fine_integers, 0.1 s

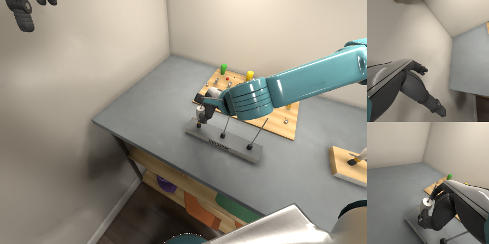R 464 -191 944, 20 34 -92, 87 -48 2, 14, tips 18 26 107, 17 65 108, 7 45 62. L 500 92 1246, 3 14 -99, -100 6 -2, 96, tips 15 12 123, 21 -106 124, 4 -106 125. Base. Head -19 50. Camera 156 -25 1317, 60 -21 -77, -33 -95 0
46387,-19147,94381,-24962,-14767,-5291,1355,1765,2645,10686,1741,6507,10806,670,4492,6229,50004,9181,124553,-20758,21941,1194,9600,1519,1200,12309,2117,-10567,12424,410,-10621,12529,0,0,0,-3329,8801

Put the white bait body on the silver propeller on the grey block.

46408,-19146,94362,-24965,-14764,-5288,0,1725,3007,10416,1845,5878,10534,670,4495,6220,50028,9183,124522,-20757,21942,1192,9600,1519,1200,12309,2117,-10567,12424,410,-10621,12529,-8,4,0,-3302,8801
